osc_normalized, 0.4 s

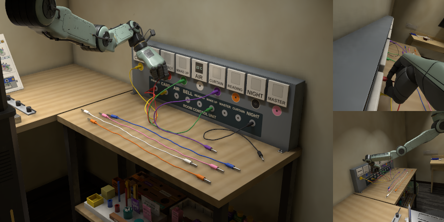R 760 222 941, 33 -3 -94, -15 -99 -2, 0, tips 20 46 129, 25 64 131, 8 54 75, -14 52 67. Camera -502 -1262 1620, 60 70 -39, 75 -66 0

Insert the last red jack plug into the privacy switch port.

[-0.093, -0.010, 0.021, 0.000, 0.000, 0.000, 0.99, -0.013, -0.109, 0.044, -0.023, 0.127, 0.050, 0.000, -0.013, 0.057, 0.000, -0.019, 0.044]
